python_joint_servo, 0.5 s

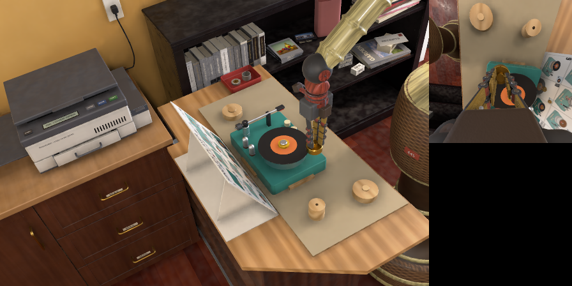R joints 15 8 31 95 0 46 -107, 551 -133 173, 1 0 -100, 100 3 1, 20. Torso joints 269. Camera 1277 581 1207, -33 -63 -71, -81 57 -13
arm.servo_j([0.256, 0.140, 0.541, 1.653, 0.008, 0.799, -1.860])
arm.gripper.move(0.020)
torso.move(0.269)

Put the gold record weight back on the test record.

arm.servo_j([0.378, 0.278, 0.483, 1.484, 0.002, 0.884, -1.977])
arm.gripper.move(0.010)
